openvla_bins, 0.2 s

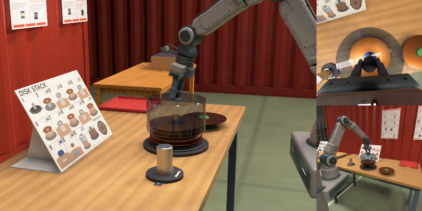R 64 -44 1598, -22 91 35, 45 -22 87, 39. Base. Camera 547, 0 -97 -24

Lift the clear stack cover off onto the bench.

126 96 116 128 128 128 67 128 128 128
